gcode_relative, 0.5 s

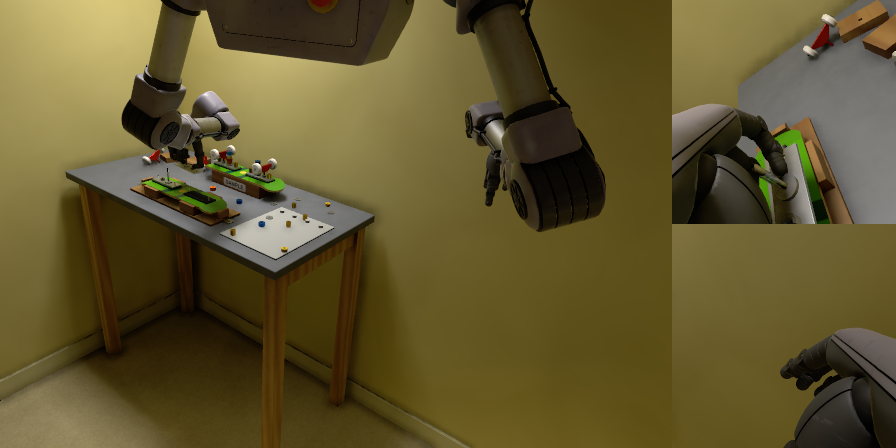R 306 -330 1006, 0 0 -100, 100 0 0, 96, tips 15 -12 123, 26 105 124, 5 106 125, -16 106 122, -40 102 103. L 376 526 881, 0 0 -100, -12 -99 0, 23, tips 16 -20 109, 23 -73 109, 5 -44 65, -12 -42 57, -28 -39 52. Base. Camera -720 -301 1348, 86 27 -43, 34 -94 8

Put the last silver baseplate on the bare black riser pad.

T2 G91 G1 X0.0 Y0.0 Z0.0 A0.0 B0.0 C0.0 S8.8
M100 (base) -16.0 -62.0 0.0
